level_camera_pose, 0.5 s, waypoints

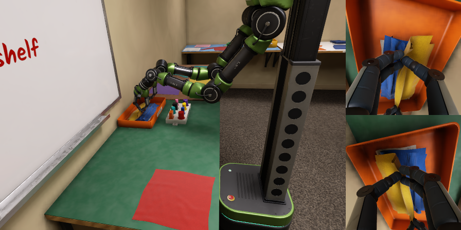R -186 539 1333, -13 99 4, 95 14 -29, 0, tips 0 -12 143, 12 1 145, -12 0 144. L -223 541 1151, -14 99 2, -98 -14 14, 0, tips 0 6 144, 12 -7 146, -12 -6 145. Base. Camera 614, -3 46 89, 100 6 0
R454635583487599504595514471000t500500500i500500500m500500500 L444635538486599502402486514000t500500500i500500500m500500500 B500500500

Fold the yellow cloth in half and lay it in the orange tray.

R460640582498600501597503474000t500501500 L450640536497600500401497515000t500497499i500503499m500502499
